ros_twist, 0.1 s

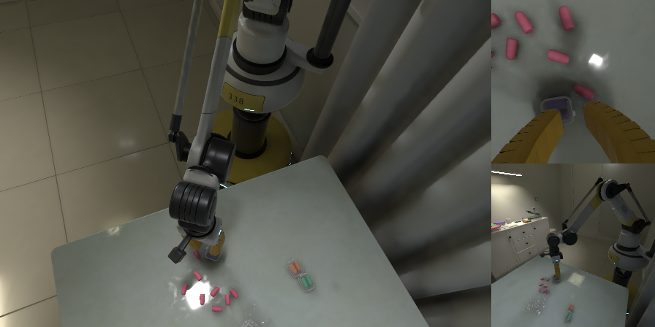R 660 106 28, 1 8 -100, 5 -100 -8, 25. Camera 854 215 852, -48 -11 -87, -37 92 9

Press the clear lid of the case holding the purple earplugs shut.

twist: {linear: {x: -0.024, y: -0.002, z: 0.161}, angular: {x: 0.00, y: -0.84, z: -0.04}}
gripper: {position: 0.060}
